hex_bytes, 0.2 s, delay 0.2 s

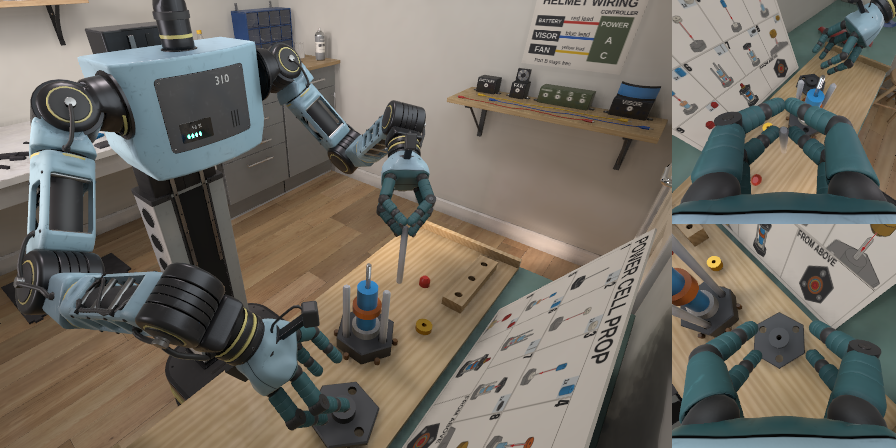R -17 448 289, 65 75 7, 12 0 -99, 52, tips 19 -34 131, 19 34 131, -19 34 131, -19 -34 131. L 114 353 522, -6 52 -85, -100 0 7, 0, tips 19 8 129, 19 -6 129, -19 -12 131, -19 12 130. Base. Camera 553, -1 56 83, 100 1 0

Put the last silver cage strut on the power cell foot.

80080080080080080089580080080080080080080080080080080080083D88C8E97E5807818FF3800800800800800800800800800800800800800800800
